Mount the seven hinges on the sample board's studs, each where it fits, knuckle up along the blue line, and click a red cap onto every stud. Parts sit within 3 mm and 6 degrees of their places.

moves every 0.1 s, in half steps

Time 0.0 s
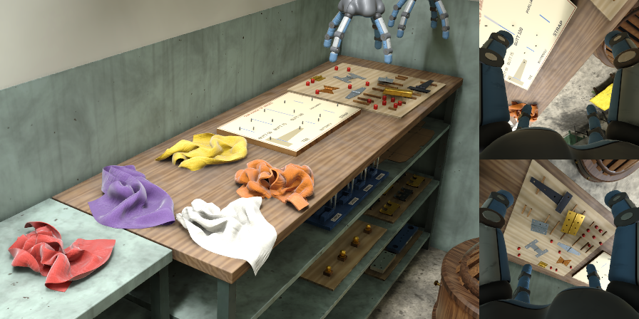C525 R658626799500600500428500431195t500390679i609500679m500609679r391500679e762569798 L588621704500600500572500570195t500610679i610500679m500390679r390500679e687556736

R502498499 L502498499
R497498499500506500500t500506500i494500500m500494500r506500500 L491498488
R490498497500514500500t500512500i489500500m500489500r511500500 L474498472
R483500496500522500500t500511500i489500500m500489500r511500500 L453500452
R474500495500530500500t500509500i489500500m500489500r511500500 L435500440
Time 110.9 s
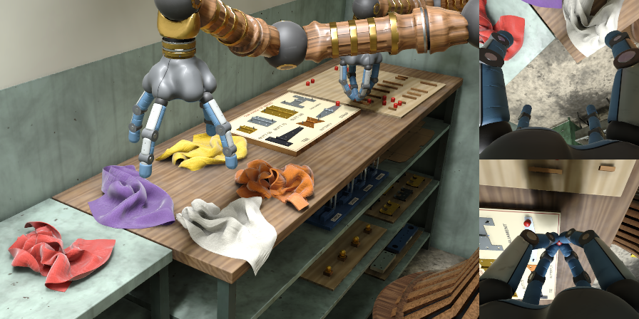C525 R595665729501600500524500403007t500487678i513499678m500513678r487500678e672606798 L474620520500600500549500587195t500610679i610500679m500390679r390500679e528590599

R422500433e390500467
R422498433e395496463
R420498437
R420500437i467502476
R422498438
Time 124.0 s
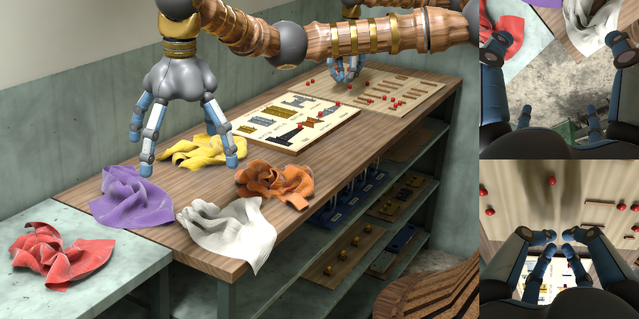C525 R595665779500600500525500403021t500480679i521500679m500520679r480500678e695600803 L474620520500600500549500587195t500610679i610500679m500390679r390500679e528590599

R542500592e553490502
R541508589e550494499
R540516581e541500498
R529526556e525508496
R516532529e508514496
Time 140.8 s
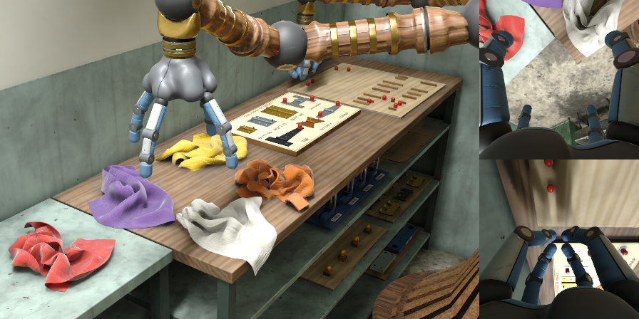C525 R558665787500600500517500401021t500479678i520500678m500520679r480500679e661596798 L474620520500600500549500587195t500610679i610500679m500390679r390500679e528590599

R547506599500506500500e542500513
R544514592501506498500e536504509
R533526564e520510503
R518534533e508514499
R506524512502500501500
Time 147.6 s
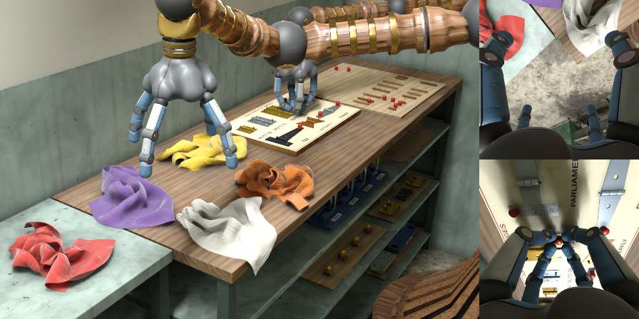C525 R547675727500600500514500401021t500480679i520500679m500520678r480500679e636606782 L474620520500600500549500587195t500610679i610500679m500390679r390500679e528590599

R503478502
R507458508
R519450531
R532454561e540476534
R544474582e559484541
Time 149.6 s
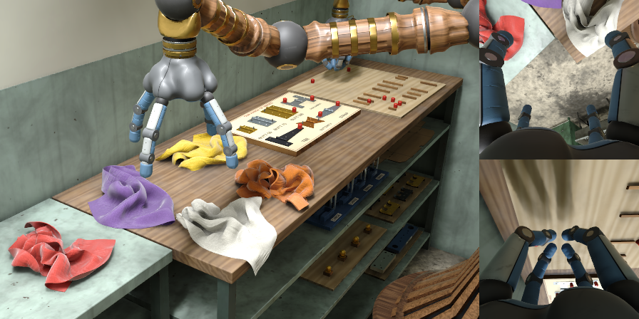C525 R592665815500600500514500401021t500479679i521500679m500520678r480500679e695595804 L474620520500600500549500587195t500610679i610500679m500390679r390500679e528590599

R550498594
R550500594
R550498594e519488501
R550498594e513486502
R549504593e506490502
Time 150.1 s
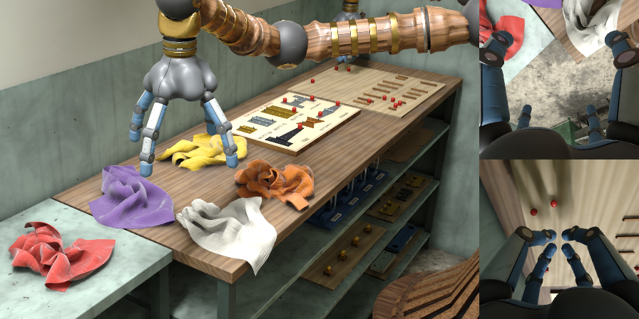C525 R605665842500600500514500401021t500479679i521500679m500520678r480500679e703593804 L474620520500600500549500587195t500610679i610500679m500390679r390500679e528590599

R545514585
R532526558
R519534529
R507522508
R502506501
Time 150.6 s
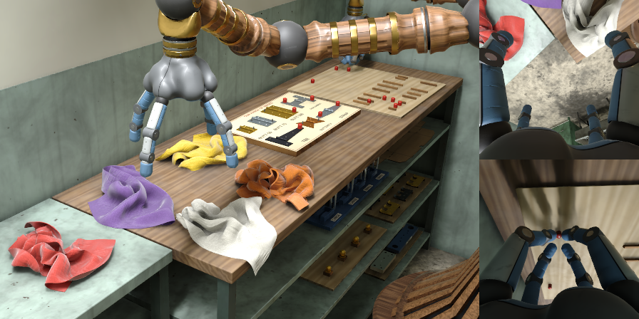C525 R611671853500600500514500401021t500479679i521500679m500520678r480500679e704595804 L474620521500600500549500587195t500610679i610500679m500390679r390500679e528590599

hold
hold
hold
hold
R501498496
R501496496
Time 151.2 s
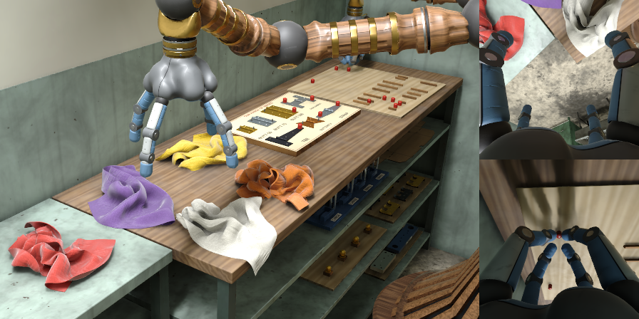C525 R611671853500600500514500401021t500479679i521500679m500520678r480500679e704595804 L474620520500600500549500587195t500610679i610500679m500390679r390500679e528590599

hold
hold
hold
R501514498
R500530500
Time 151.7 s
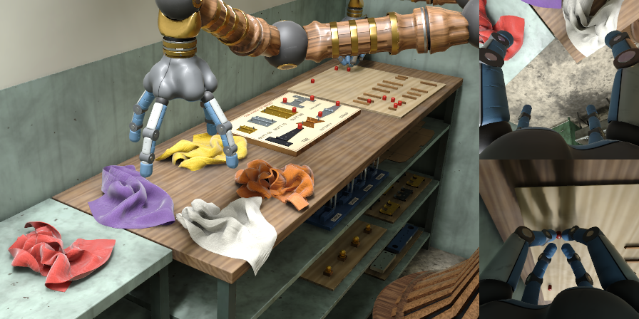C525 R611673853500600500514500401021t500479679i521500679m500520678r480500679e704596803 L474620520500600500549500587195t500610679i610500679m500390679r390500679e528590599

R500534500
R501526498
R501512498
hold
Rt500503500i497500500m500498500r502500500
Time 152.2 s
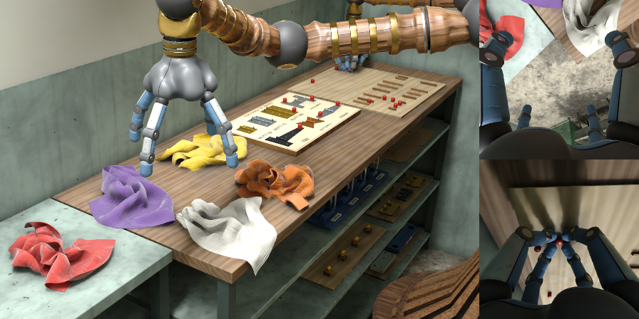C525 R611678853500600500514500401021t500480679i520500679m500520678r480500679e703599803 L474620520500600500549500587195t500610679i610500679m500390679r390500679e528590599

Rt500505500i495500500m500496500r505500500
Rt500505500i495500500
Rt500505500i495500500m500496500r505500500
Rt500505500i495500500m500496500r505500500
Rt500501500i499500500m500495500r501500500
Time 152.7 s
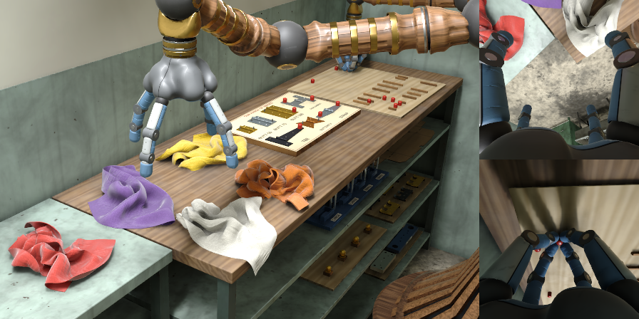C525 R611678853500600500514500401011t500486680i515500680m500516679r485500680e703599803 L474620520500600500549500587195t500610679i610500679m500390679r390500679e528590599

Rt500508495i487500492m500488493r513500492
Rt500517488i474500482m500475483r526500482
Rt500525483i465500474m500467474r535501474
Rt500523484r533501475
Ri467500475m500468476
Rr532501476
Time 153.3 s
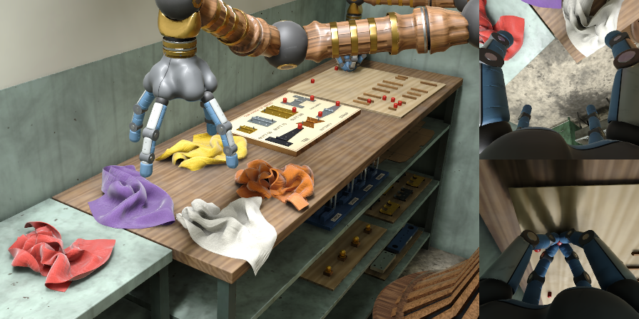C525 R611678853500600500514500401007t500488678i513500678m500514678r487499678e703599803 L474620520500600500549500587195t500610679i610500679m500390679r390500679e528590599

hold
R501494498
R502474497e496480505
R498450493
R483436473
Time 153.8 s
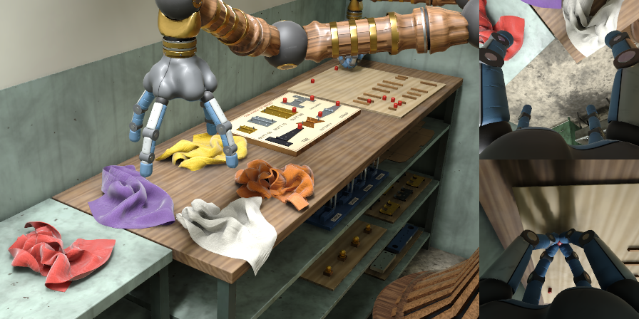C525 R611673853500600501514501401007t500488678i513500678m500514678r487499678e704596803 L474620521500600500549500587195t500610679i610500679m500390679r390500679e528590599

R466438445
R450460426
R441486415e462500502
R437500410e456504500
R437500410e454504499
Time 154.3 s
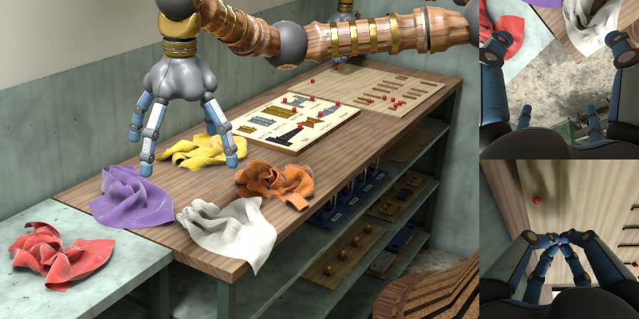C525 R597665833500600501514501401007t500488678i513500678m500514678r487499678e698593804 L474620520500600500549500587195t500610679i610500679m500390679r390500679e528590599

R440500409
R440498409
R439498411
R437498410e436506493
R438498408e434502492
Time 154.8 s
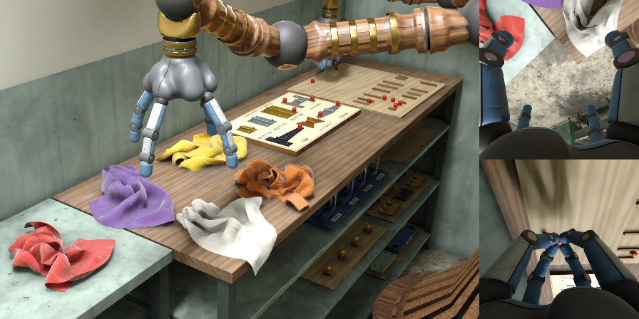C525 R579665808500600501514501401007t500488678i513500678m500514678r487499678e684595803 L474620520500600500549500587195t500610679i610500679m500390679r390500679e528590599

R440498409e432506488
R440500412e429506485
R439500411e424506482
R439498411e422508478
R439498411499500502500e426506476
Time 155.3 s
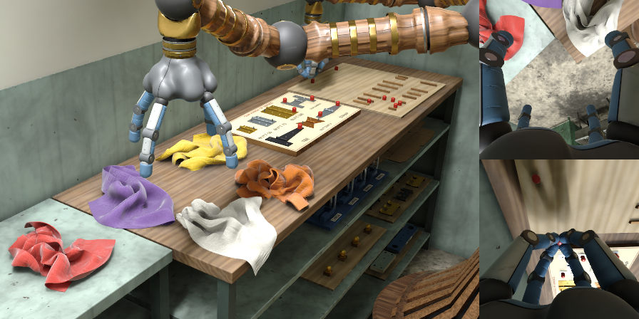C525 R562665784500600501514501401007t500488678i513500678m500514678r487499678e665596799 L474620520500600500549500587195t500610679i610500679m500390679r390500679e528590599

R440498412e421504472
R442498410e418504467
R439498411e418504463
R439498411e421502459
R440498412e419500455
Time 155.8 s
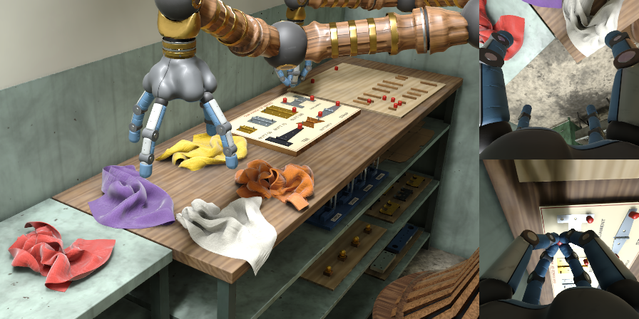C525 R545665759500600500514500401007t500488678i513500678m500514678r487499678e645597790 L474620520500600500549500587195t500610679i610500679m500390679r390500679e528590599

R440498412e419500451
R440500412e420500447
R442500413e425502443
R444508414e426502439
R449520423
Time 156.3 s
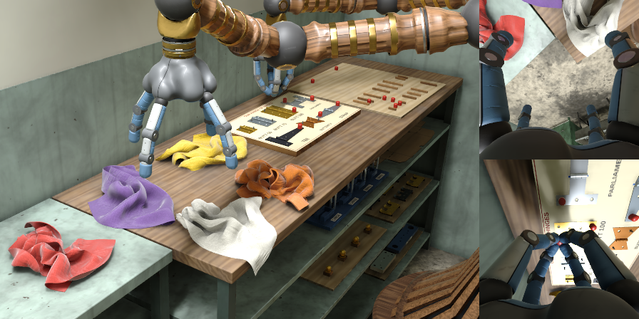C525 R528666735501600500514500401007t500488678i513500678m500514678r487499678e624596776 L474620520500600500549500587195t500610679i610500679m500390679r390500679e528590599

R466532448
R485536477
R499524494
hold
hold
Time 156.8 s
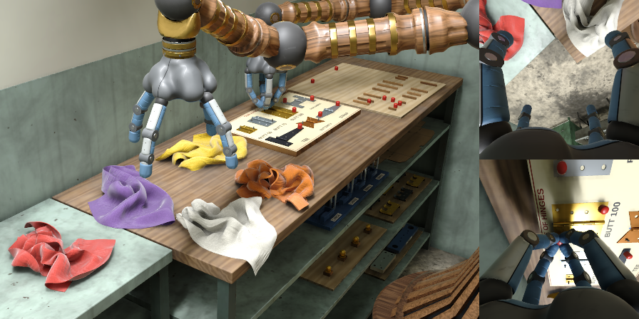C525 R523673727500600500514500401007t500488678i513500678m500514678r487499678e619600770 L474620520500600500549500587195t500610679i610500679m500390679r390500679e528590599

R502498501
hold
R502504501
R503508502
R503510502
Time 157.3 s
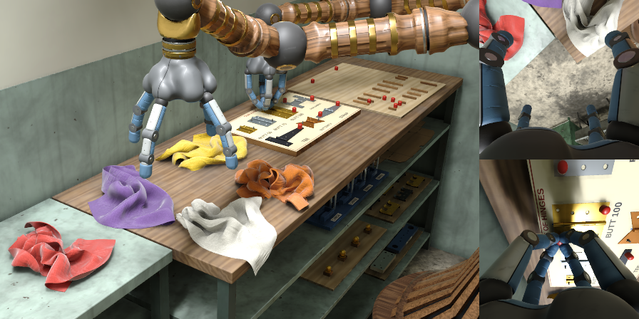C525 R522674727500600500514500401007t500488678i513500678m500514678r487499678e619600770 L474620520500600500549500587195t500610679i610500679m500390679r390500679e528590599

R502510501t500517489i474500483m500475483r525501483
R503508500t500506497i491500495m500491495r509500495
Rt500499500i501500500m500501500r499500500
Rt500499500m500501500r499500500
Rt500499499i501500499m500501499r498500499
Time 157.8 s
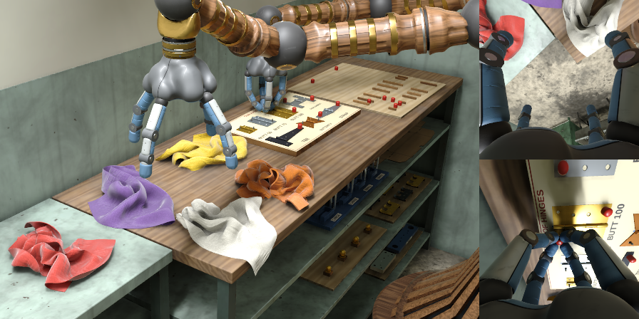C525 R523675728500600500514500401011t500485679i516500679m500516678r485499678e619601770 L474620520500600500549500587195t500610679i610500679m500390679r390500679e528590599

Rt500498499i501500499m500502499r498500499
Rt500496499i504500499m500504499r496500499
Rm500504500r497500500
Rm500501500
Rt500498501i502500501m500501501r498500501
Rr498501501
Rm500501501
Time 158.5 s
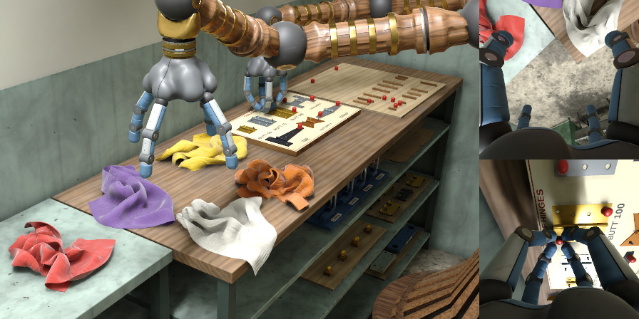C525 R523675727500600500514500401021t500480679i520499679m500520678r480500678e619601769 L474620520500600500549500587195t500610679i610500679m500390679r390500679e528590599

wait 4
R503498502
hold
hold
hold
R504480501
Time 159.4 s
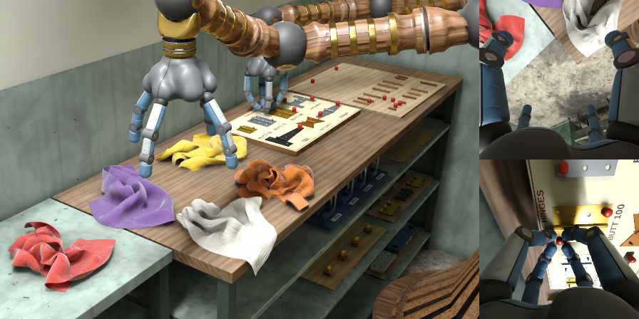C525 R523675728500600500514500401021t500480679i520499679m500520678r480500678e619601770 L474620520500600500549500587195t500610679i610500679m500390679r390500679e528590599

R506460505
R517450527e510472520
R533454554
R545470575
R549488585
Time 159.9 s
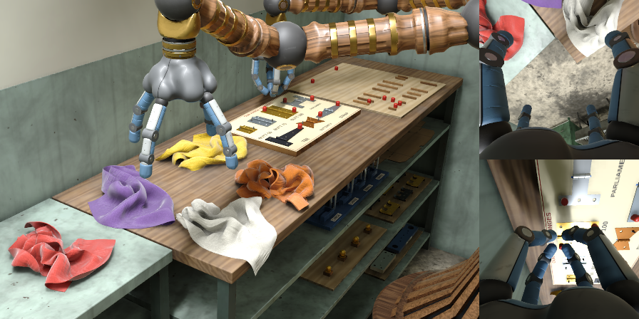C525 R530665740499600500514500401021t500480679i520499679m500520679r480500678e626596778 L474620520500600500549500587195t500610679i610500679m500390679r390500679e528590599

R551498589e555500543
R552500588e557498541
R552498588e557502537
R552500588e555500533
R553498591e556498531
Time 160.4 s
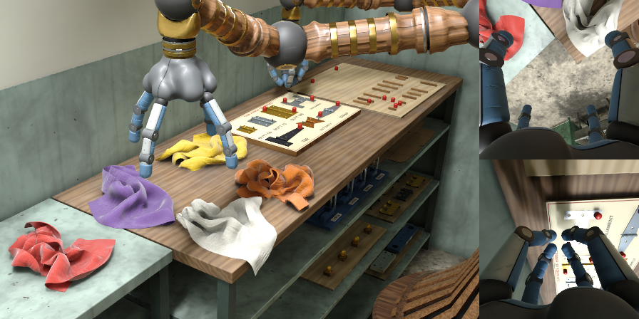C525 R543665764499600500514500401021t500480679i520499679m500520679r480500678e644596790 L474620520500600500549500587195t500610679i610500679m500390679r390500679e528590599

R553498591e556498528
R552500588e556498526
R552500588
R552498588
R551498589
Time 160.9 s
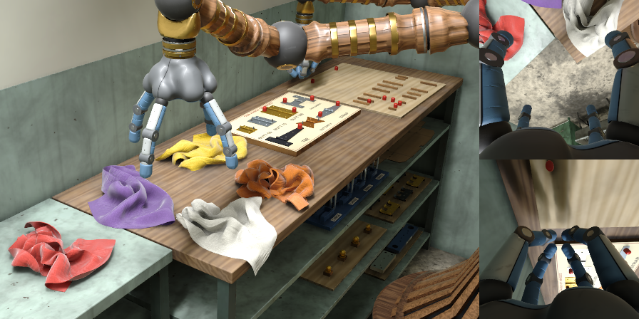C525 R557665789500600500514500401021t500480679i520499679m500520679r480500678e661596798 L474620520500600500549500587195t500610679i610500679m500390679r390500679e528590599

R552500588e545494516
R552500588e544490515
R551506587e539496511
R545516577
R532526551
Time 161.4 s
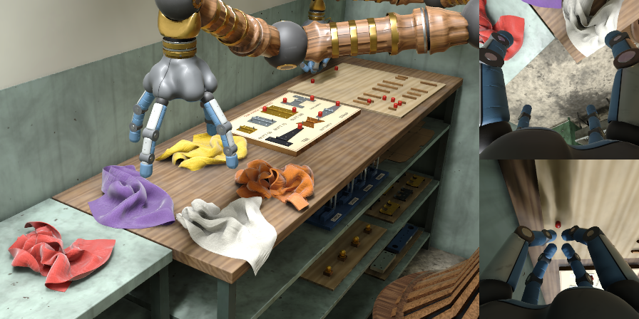C525 R570667811500600500514500401021t500480679i520499679m500520678r480500678e674595801 L474620520500600500549500587195t500610679i610500679m500390679r390500679e528591599

R517532525
R507522508
hold
hold
hold
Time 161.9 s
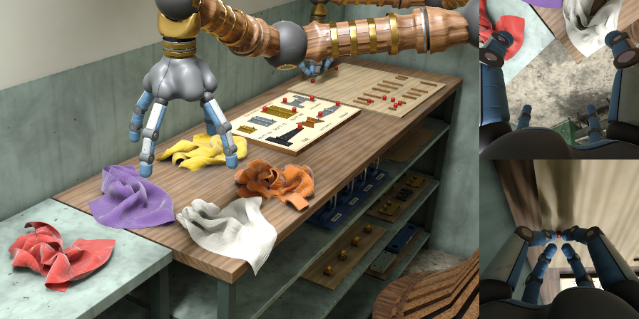C525 R571671813500600500514500401021t500480679i520499679m500520678r480500678e676598801 L474620520500600500549500587195t500610679i610500679m500390679r390500679e528590599

R502514501
R502530501
R501534498
R501526498
hold
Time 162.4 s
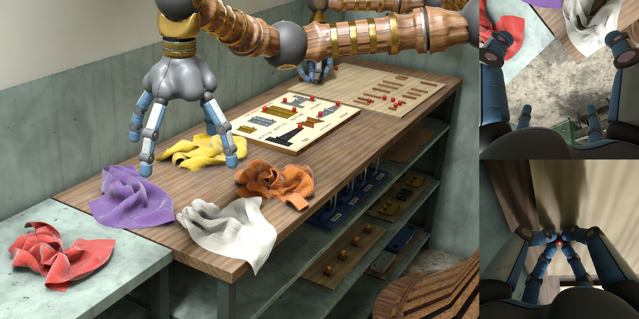C525 R571678813500600500514500401021t500480678i520500678m500520678r480500678e675601800 L474620520500600500549500587195t500610679i610500679m500390679r390500679e528591599

hold
Rt500502500i498500500m500498500r502500500
Rt500504500i496500500m500496500r504500500
Rt500504500m500496500
Rt500504500i495500500m500495500r504500500
R503500500t500504500i495500500m500495500r504500500
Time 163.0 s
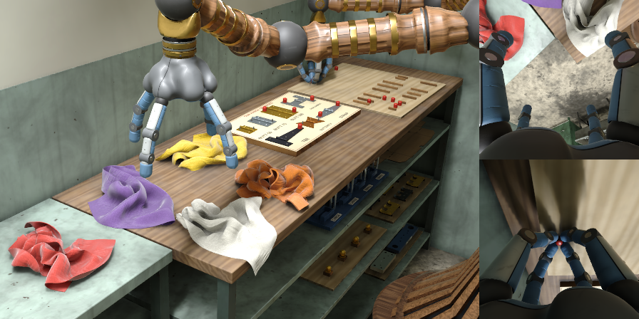C525 R571678813500600500514500401013t500484679i517500679m500517679r483500678e675602800 L474620520500600500549500587195t500610679i610500679m500390679r390500679e528591599

Rt500504500i495500500m500495500r504500500
Rt500501499i499501499m500498499r501500499
Rt500509494i486501491m500486491r514500491
Rt500518488i474500482m500473482r526500482
Rt500524484i466500475m500466474r533500475
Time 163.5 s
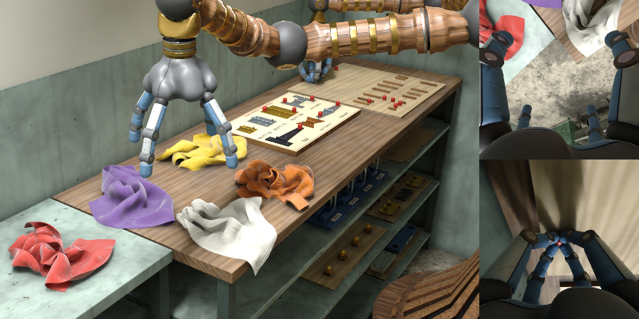C525 R571678813500600500514500401008t500486678i514500678m500514678r486500678e675602800 L474620520500600500549500587195t500610679i610500679m500390679r390500679e528591599

Ri467500476r532500477
Ri468500476m500467476
Rt500522485m500468476
hold
hold
R501474498e490482503
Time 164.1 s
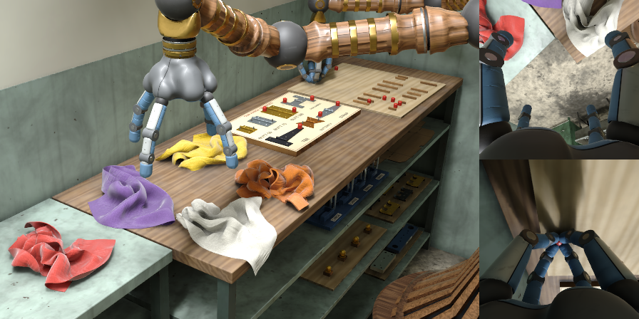C525 R571678813500600500514500401007t500487678i513499678m500513678r486500677e675602800 L474620520500600500549500587195t500610679i610500679m500390679r390500679e528590599

R500450493
R497436470
R492440442
R486460418e477488498
R483484401e470502493
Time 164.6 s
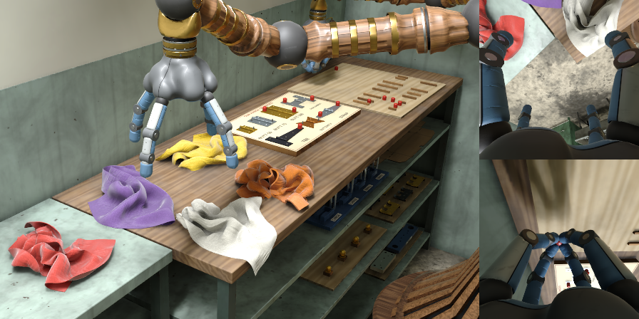C525 R569665799499600501514501401007t500487678i513499678m500513678r486500677e674596801 L474620520500600500549500587195t500610679i610500679m500390679r390500679e528590599

R482498395e467508491
R484500397e464512488
R485500398e462512487
R485500395e455512484
R485498395e453512483
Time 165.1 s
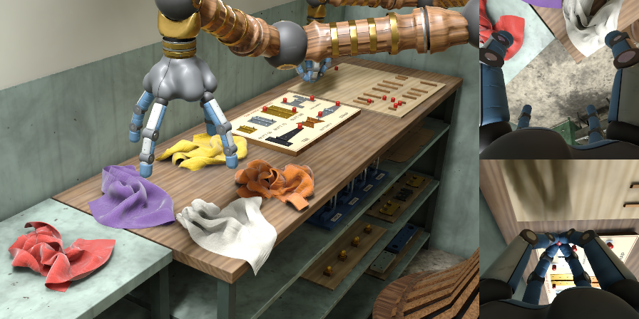C525 R564665771500600501514501401007t500487678i513499678m500513678r486500677e666598799 L474620520500600500549500587195t500610679i610500679m500390679r390500679e528590599

R484498397e450512481
R484500397e445512477
R484500397e442510475
R484500397e441512472
R485498398e439512468
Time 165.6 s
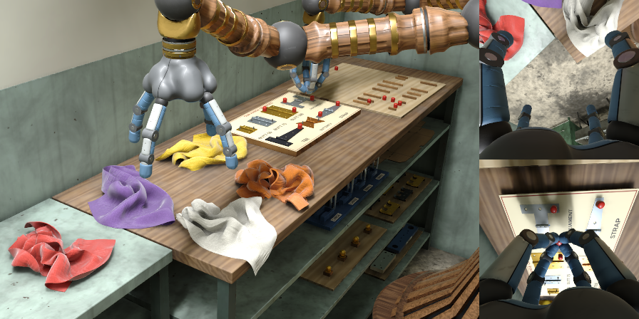C525 R559665742500600501514501401007t500487678i513499678m500513678r487500677e652600793 L474620520500600500549500587195t500610679i610500679m500390679r390500679e528591599

R485498398e436508466
R485498398e435506463
R485500398e435510457
R484500399e434508454
R485510402e437512451
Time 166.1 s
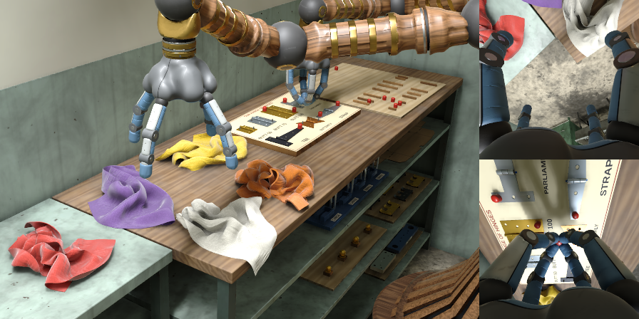C525 R554665714500600501514501401007t500487678i513499678m500513678r487500677e635602783 L474620520500600500549500587195t500610679i610500679m500390679r390500679e528591599

R488522412e447520451
R492532442e467522464
R499536474e487520481
R502522494
R503506500
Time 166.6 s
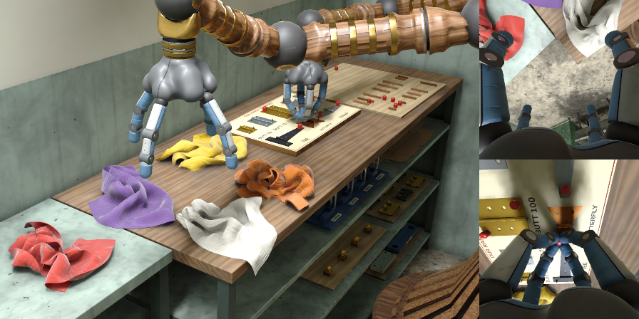C525 R552672703500600500514500401007t500487678i513499678m500513678r487500677e627606775 L474620520500600500549500587195t500610679i610500679m500390679r390500679e528590599

hold
hold
R503504500
R503510500
R502512501
